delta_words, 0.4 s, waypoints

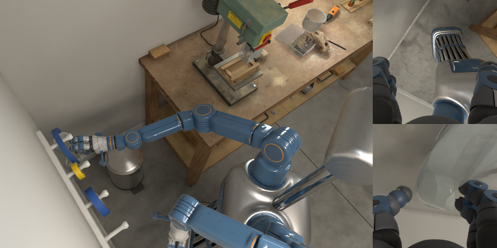R -300 1186 495, -98 4 -19, -2 -99 -11, 61, tips 0 -43 115, 15 41 118, -15 41 117. L 92 1044 176, 0 100 0, 15 0 99, 115, tips 0 72 116, 15 -71 117, -15 -71 117. Camera 1433, 10 88 47, 99 -11 0

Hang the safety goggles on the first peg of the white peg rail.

R right 55 away 11 tipaway 0 open 1t500500500i500500500m500500500 L right 0
